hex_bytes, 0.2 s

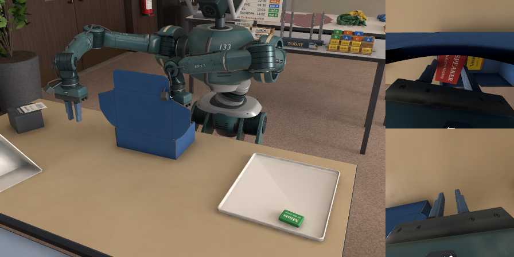R -435 577 1251, -1 100 0, -92 -1 40, 26. L -65 595 1240, -1 100 0, -80 -1 60, 57. Base. Camera 709, 0 45 89, 100 1 0

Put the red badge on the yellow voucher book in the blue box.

800800800800800800C3F871AB38077FD7FC655914800800800
